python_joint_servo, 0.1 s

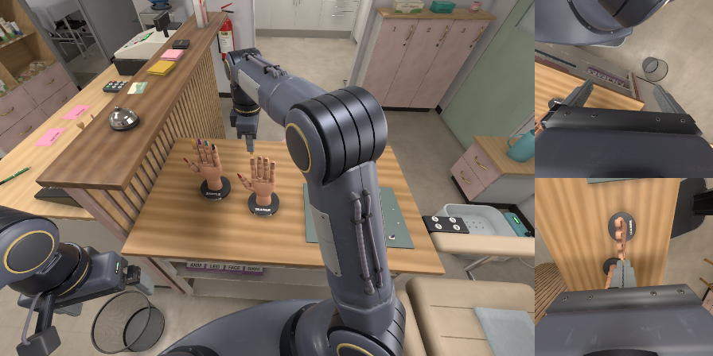R joints -41 41 -39 68 5 81 -64, 536 -112 298, 0 0 -100, -95 32 0, 1. L joints -32 -22 -6 128 -20 84 31, 221 214 292, 0 0 -100, 0 100 0, 110. Torso joints 547. Camera 47 -20 738, 63 -18 -76, -27 -96 0
right.servo_j([-0.710, 0.717, -0.683, 1.179, 0.081, 1.422, -1.111])
right.gripper.move(0.001)
left.servo_j([-0.558, -0.383, -0.103, 2.234, -0.352, 1.460, 0.536])
left.gripper.move(0.110)
torso.move(0.547)

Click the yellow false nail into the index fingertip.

right.servo_j([-0.708, 0.719, -0.681, 1.193, 0.081, 1.405, -1.112])
right.gripper.move(0.000)
